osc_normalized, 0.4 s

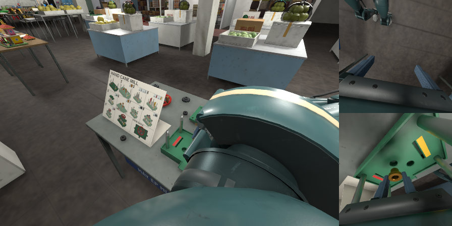R 191 -443 892, 22 38 -90, -86 50 1, 35. L 300 302 1140, 0 1 -100, 0 100 1, 110. Base. Head -54 41. Camera 78 -68 1385, 44 -61 -66, -81 -58 0

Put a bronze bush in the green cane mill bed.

[-0.005, 0.000, -0.135, -0.009, -0.007, 0.000, 0.99, 0.000, 0.000, 0.000, 0.000, 0.000, 0.000, -1.00, 0.000, 0.000, 0.000, 0.000, 0.000]
